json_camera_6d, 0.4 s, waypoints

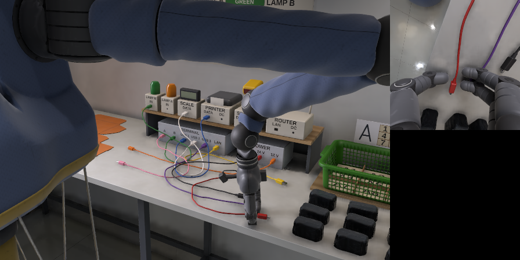R 174 257 1195, 14 90 40, 13 -42 90, 24, tips 0 -24 159, 15 23 160, -15 22 160. Base. Camera 662, 0 -94 -35
{"arm": {"position": [0.174, 0.257, 1.195], "rotation": [-0.981, 0.073, 0.178, 0.131, -0.421, 0.898], "gripper": 0.024, "thumb": [0.000, -0.024, 0.159], "index": [0.015, 0.023, 0.160], "middle": [-0.015, 0.022, 0.160]}, "base": [0.000, 0.000, 0.000]}

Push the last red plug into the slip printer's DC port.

{"arm": {"position": [0.188, 0.260, 1.190], "rotation": [-0.981, 0.071, 0.179, 0.133, -0.420, 0.898], "gripper": 0.025, "thumb": [0.000, -0.024, 0.159], "index": [0.015, 0.023, 0.160], "middle": [-0.015, 0.023, 0.160]}, "base": [0.000, 0.000, 0.001]}
